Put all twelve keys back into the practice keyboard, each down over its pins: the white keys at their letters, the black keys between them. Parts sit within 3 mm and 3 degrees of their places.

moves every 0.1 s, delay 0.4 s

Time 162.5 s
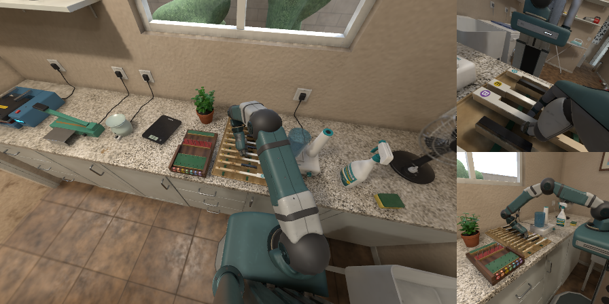C556 R524679369538592491479500402002t515534625i516559626m506543574e526583331 E510556

R501498500t501511497m500500497
R501490500m500500497
R500478500i502490496m500500497
R500460500
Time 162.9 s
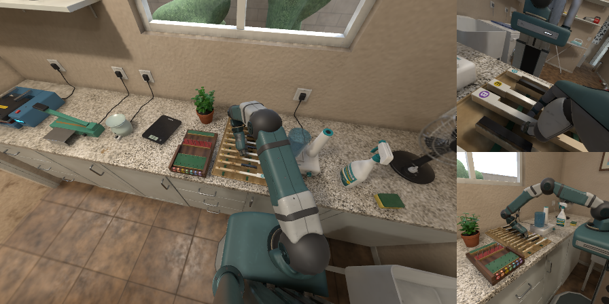C556 R524680369538592491479500402001t515535624i516557625m506544572e526583331 E510556

R500448499m500500497
R500453499
R500467500
R500484501i501490497m500500497
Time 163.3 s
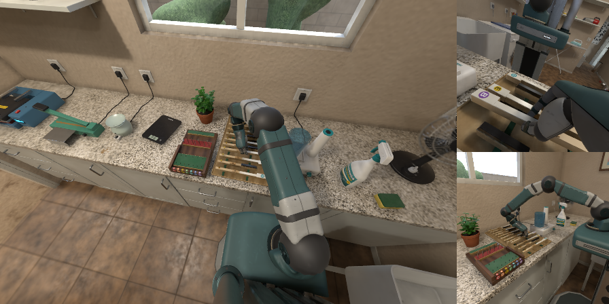C556 R525673369538592491479500402001t515535624i516558625m506544569e527581330 E510556

hold
hold
R500500499m500501498
R499500499501501499500
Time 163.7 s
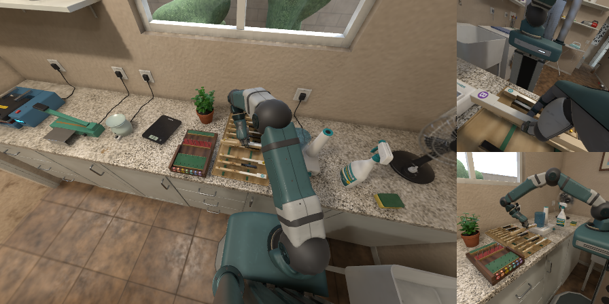C556 R525656369538592492479500402001t515535624i516558625m506544566e528571325 E510556

R495498499504502498500
R490497497509503497500
R482494494517506496500
R476491492523510495500
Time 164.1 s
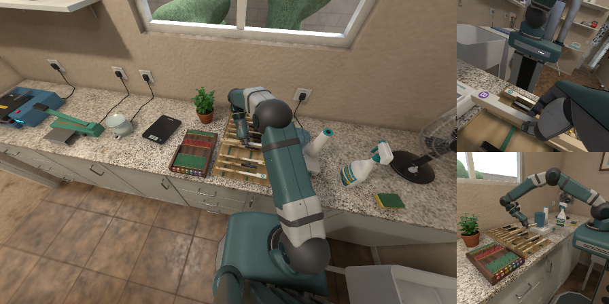C556 R525656369538592492478500402001t515535624i516558625m506545563e528570325 E510556

R471489490527514496500
R470490489528516499500
R470490489528517502500
R471489488527518505500
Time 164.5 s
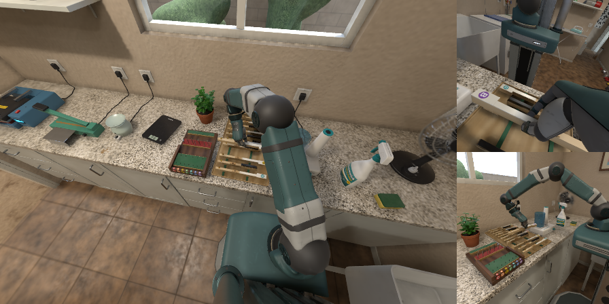C556 R519654368542590505472518406001t515535624i516558625m506545563e526564320 E510556

R472489488526519508500
R472489487525520511500
R472489486524520514500
R471489485522519517500
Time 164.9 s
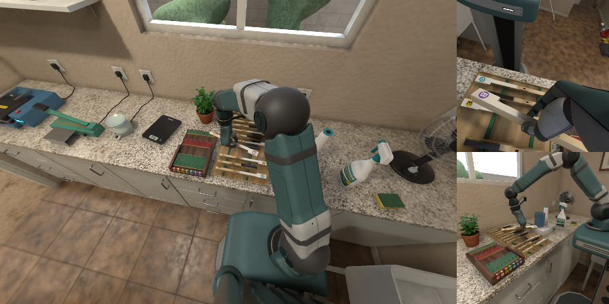C556 R506650364547583529453552429001t515535624i516558625m506545563e524549305 E510556

R470489484520519520500
R470489483518519522500
R471489481515518525500
R472488480514516527500
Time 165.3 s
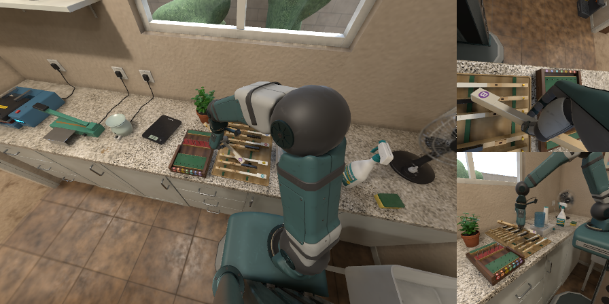C556 R494646359544578544428560466001t515535624i516558625m506545563e527538288 E510556

R473489481512515528500
R476490482509512527500
R482493486506509521500
R488495490503505515500
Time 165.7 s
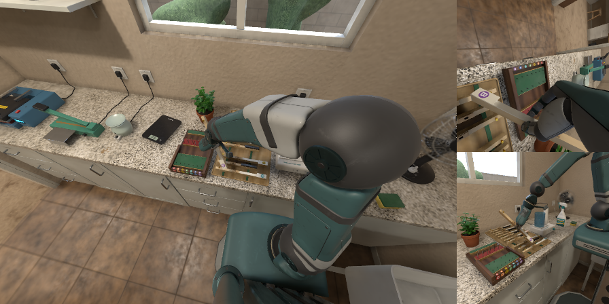C556 R482641353531579553407537500001t515535624i516558625m506545563e532532275 E510556

R493498495
R497499498
R499500500500500500500
R500500500
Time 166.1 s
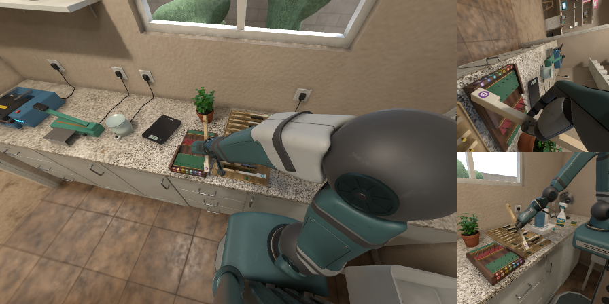C556 R474637347513580558402503518001t515535624i516558625m506545563e536530267 E510556

hold
R498503501501500501500
R496508502
R495514506502499501500
R496519510503499500500
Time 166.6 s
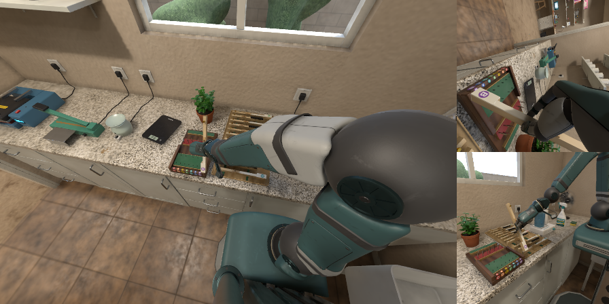C556 R472637346510580559402499519001t515535624i516558625m506545563e536529266 E510556

R499521515504500500500
R502520518505500500500
R504519521507500499500
R505520522507500499500
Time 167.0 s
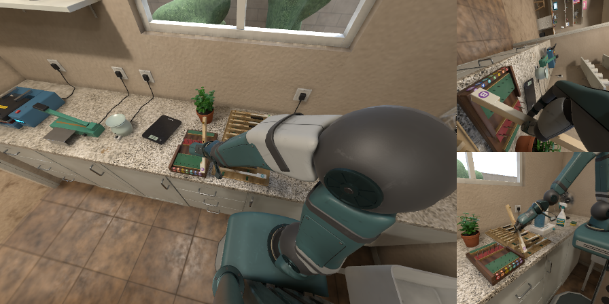C556 R471640347509579560402497519001t515535624i516558625m506545563e533530270 E510556

R505521522507500499500
R504523521507500499500
R504525518506500499500t503510497
R504526515505500499500
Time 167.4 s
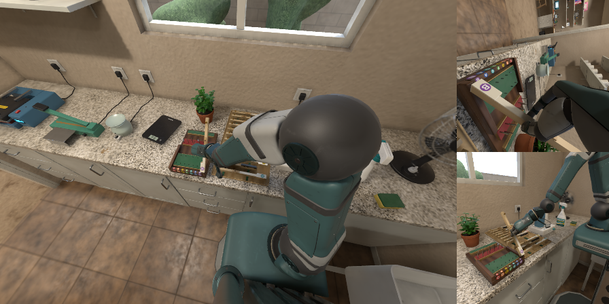C556 R471648355510575566402496518001t515535624i516558625m506545563e526534279 E510556

R503525513504500499500
R502524510504500499500
R502519507
R501512504
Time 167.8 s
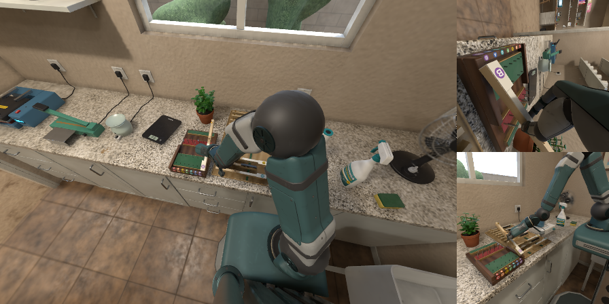C556 R473658363511568572402496518001t515535624i516558625m506545563e520541291 E510556

R501503501501500500500
R500496500t500510497
R499489500500500500500
R496487499499500500500
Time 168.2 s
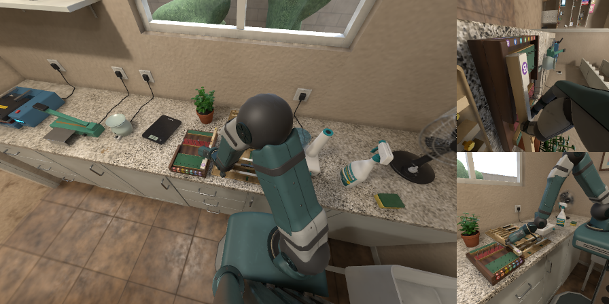C556 R474667368512565575402497518001t517535624i516558625m506545563e515549299 E510556

R493488498497500501500
R489491499496500501500
R489494499496500501500
R491497499496500500500
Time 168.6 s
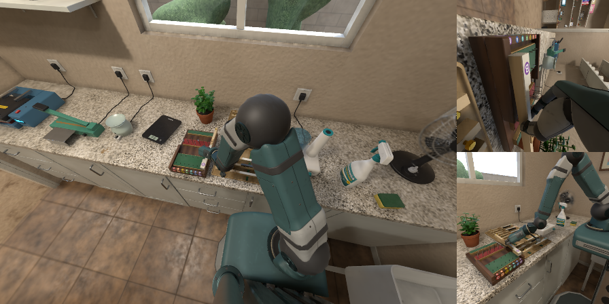C556 R473666368511564576402496518001t516535624i516558625m506545563e515549299 E510556

R495499499
hold
hold
hold
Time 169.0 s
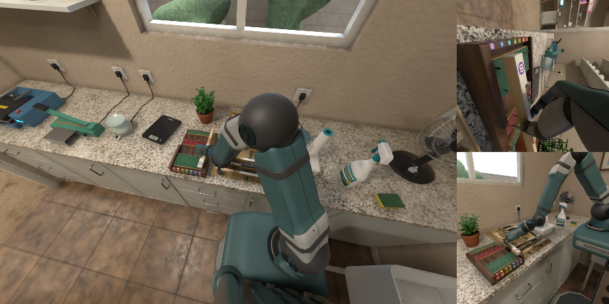C556 R470663368511568573402496518001t516535624i516558625m506545563e516546296 E510556

R500499499503498499500
R501498499505497498500
Rt499510497
R501500500
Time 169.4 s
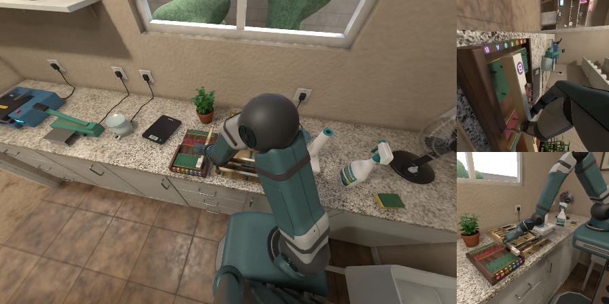C556 R468663367511569571402497518001t516535624i516558625m506545563e516546295 E510556

R500504500
R500507500
R500507500
R500505500
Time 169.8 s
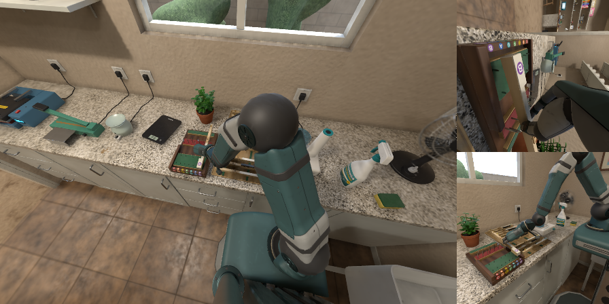C556 R469662367510566574401498515001t516535624i516558625m506545563e516546295 E510556

R500505500
R500506500
R500507500
R500506500
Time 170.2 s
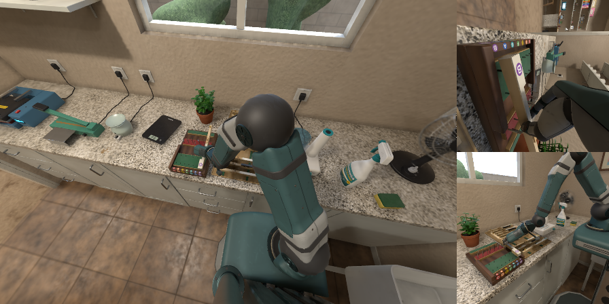C556 R469664367510566574401498515001t515535624i516558625m506545563e515547297 E510556

hold
hold
hold
R500502500
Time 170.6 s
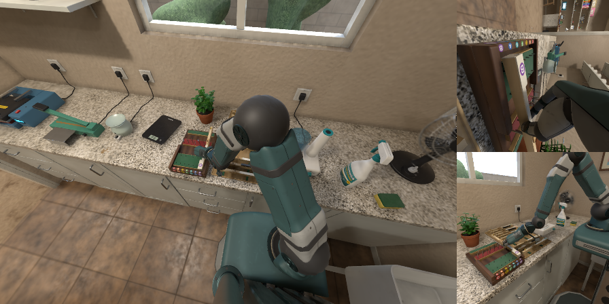C556 R469667367510566574401498515001t515535624i516558625m506545563e513549298 E510556

R500503500
R500505500
R500506500
R499506500
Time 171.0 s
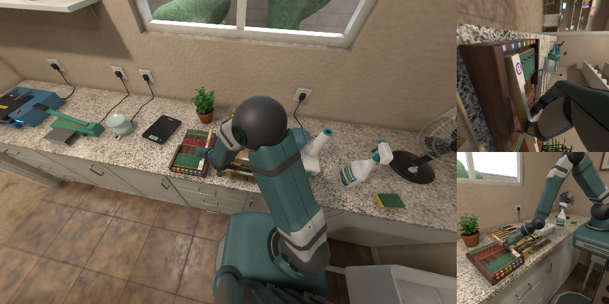C556 R469668367510566574401498515001t515535624i516558625m506545563e513549299 E510556

R499504500t501508498i501493498
Rt500503499i500498499
R499501499t500499500i500501500
Rt500497500i500503500
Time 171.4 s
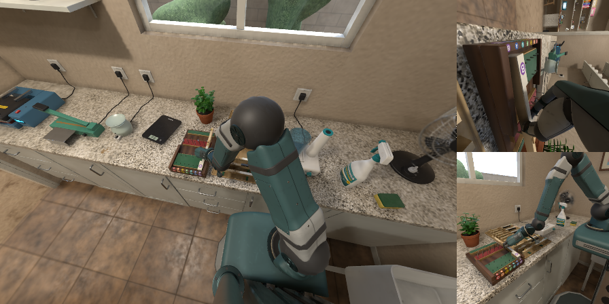C556 R469670368510566574401498515001t515535624i516558625m506545563e512551300 E510556

R500501500i500503500
hold
hold
hold
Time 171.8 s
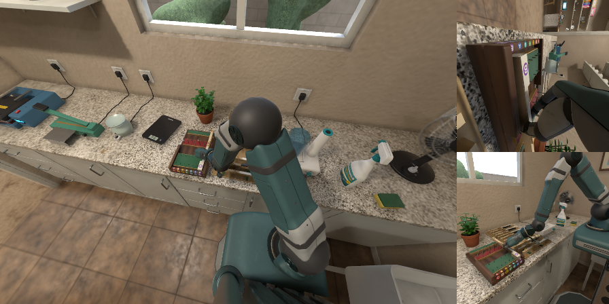C556 R468671367510566574401498515003t515533624i516558625m506545563e512551301 E510556

R500498500
R500494500i499501500m500500502
R500488499t500499500i499502500m500499507
R500476499m500499505
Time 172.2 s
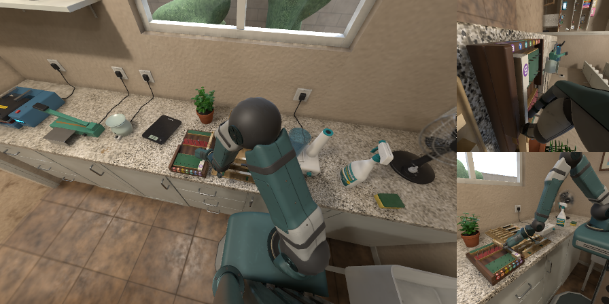C556 R468671367510566574401498515006t515531624i516561625m506545563e511552301 E510556

R500466500m500499507
R501467500t500499500m500500505
R501475500m500500505
R500487501
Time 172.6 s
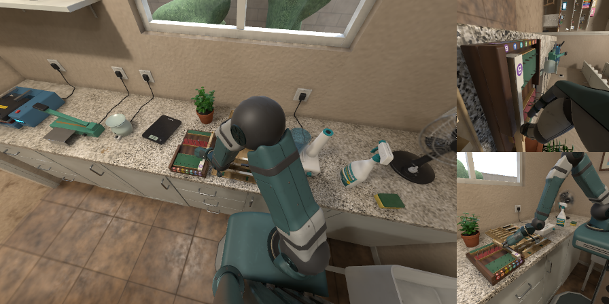C556 R468667367510566574401498515007t515531624i515563625m507544567e513550299 E510556

R500495501
hold
hold
R504500505498503502500
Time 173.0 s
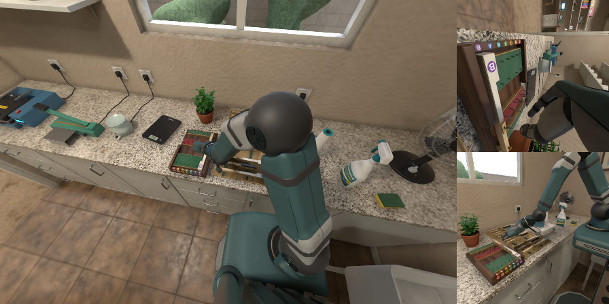C556 R468655367510566574401498515008t515530624i515563625m507543573e518542292 E510556

R509500511495507504500
R518500521490513508500
R526499528487519511500
R532499533485523513500
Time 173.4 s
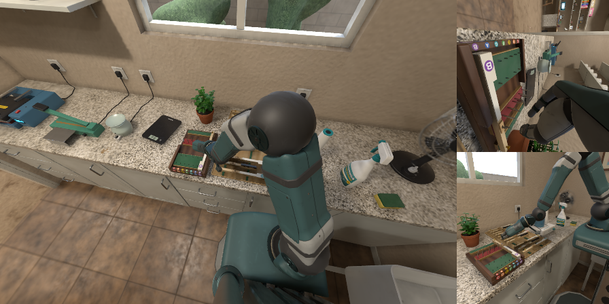C556 R469655368510566574401498515008t515530624i515563625m507544574e519542291 E510556

R536499535485525514500
R538499535485526515500
R541499534486527515500
R543499532487527515500
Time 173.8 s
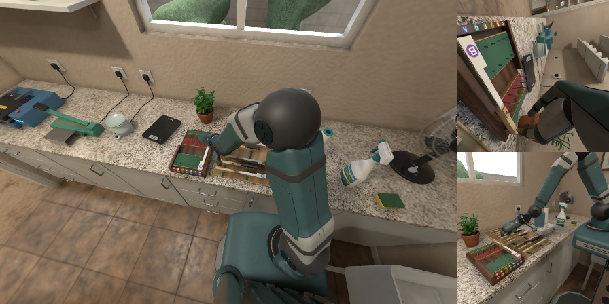C556 R477655376516578561408490537008t515530624i515563625m507544574e522542293 E510556

R544500531487528516500
R546500530488528516500
R548501529489528516500
R550500526490528515500
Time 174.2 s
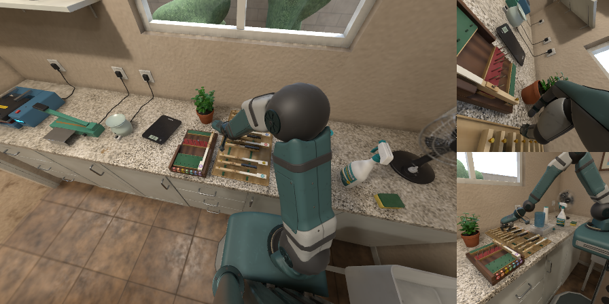C556 R492656389515592536431484571008t515530624i515563625m507544574e527543299 E510556

R551501524490529515500
R551502522491529515500
R549506519493527514500
R540515514495522511500
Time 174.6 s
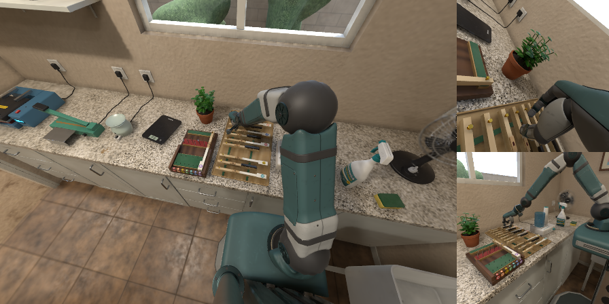C556 R510656400504599515468487594008t515530624i515563625m507544574e534546304 E510556

R529524509496516508500
R516526505498508504500
R508522502500503501500
R503513500
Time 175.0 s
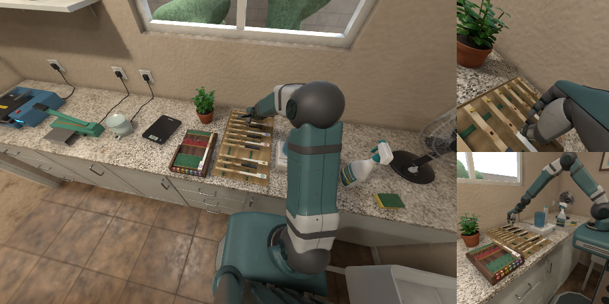C556 R528658408486599505509496600008t515530624i515563625m507544574e541549310 E510556

hold
hold
R500499500
hold
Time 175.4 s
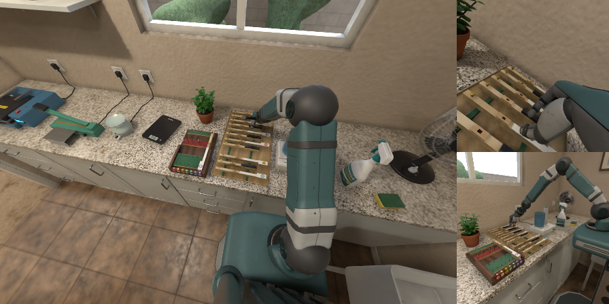C556 R534668410481598504520500598008t515530624i515563625m507544574e544555316 E510556

hold
R500504500
R501509499500501500500
R502516499500501501500
R502520499500502501500
R501520499
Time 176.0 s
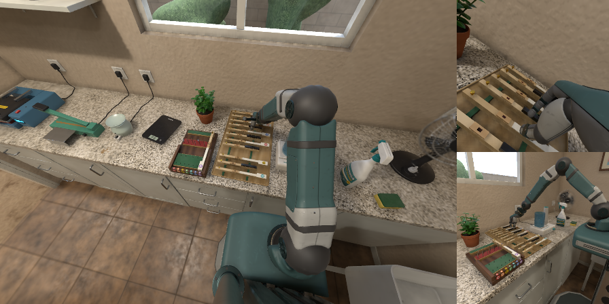C556 R534668410481598504520500598008t515530624i515563625m507544574e544555316 E510556

R501516500
R500512500
R500507500
R500504499
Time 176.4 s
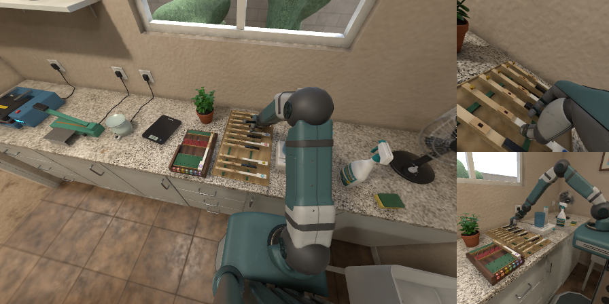C556 R534674410481598504522500598008t515530624i515563625m507544574e544558319 E510556

hold
hold
Rt500505500i500495500
hold
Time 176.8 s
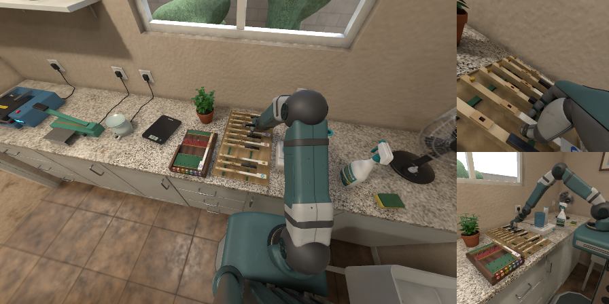C556 R534679410480598504522500598008t515530624i515563625m507544574e544561321 E510556

Rt500505500i501495500
Rt500505500i501494500
Rt500503499i500496499
Rt501506497i501493497m500500498
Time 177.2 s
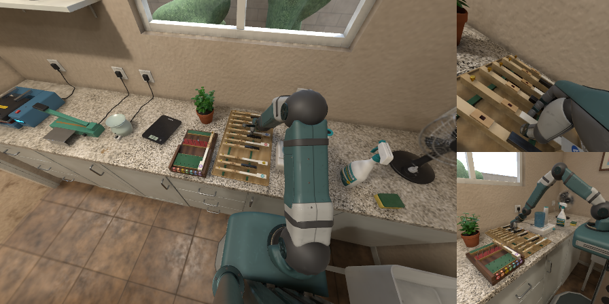C556 R535679410480598505522500598005t515532624i515561626m507544574e544561321 E510556

Rt501510496i502490496m500500497
Rm500500497
R500498500t501510497m500500497
R500492500m500500497
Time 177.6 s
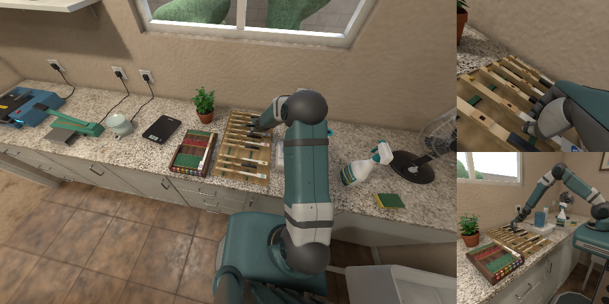C556 R535679410480598505522500598002t515534625i516558626m507544574e544561321 E510556

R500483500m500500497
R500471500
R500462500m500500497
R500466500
